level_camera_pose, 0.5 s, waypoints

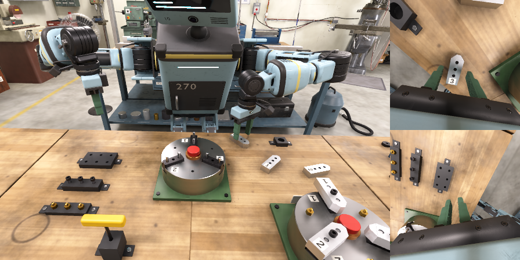R -312 302 590, 0 100 0, -50 0 87, 16. L 192 433 651, 0 100 0, -82 0 -57, 54. Base. Camera 480, 1 54 84, 100 -2 0
R422576398500600500450500587016 L548608413500600500418500443054 B500500500

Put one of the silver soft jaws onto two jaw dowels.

R421577398500600500450500587016 L548609413500600500418501443054
